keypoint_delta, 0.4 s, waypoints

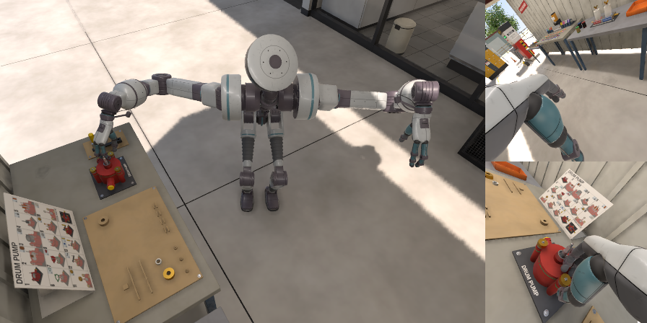R -662 1129 1050, -2 100 -4, -42 -4 -90, 35, tips 21 30 153, 33 85 154, 9 86 154. L 704 971 907, 0 100 0, -2 0 100, 119, tips 21 14 152, 30 -130 154, 6 -130 154. Base. Camera 1230, 0 75 66, 100 0 0

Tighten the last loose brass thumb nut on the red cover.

R499500500497500492504501507t500504500i500496500m500495500 B500500500
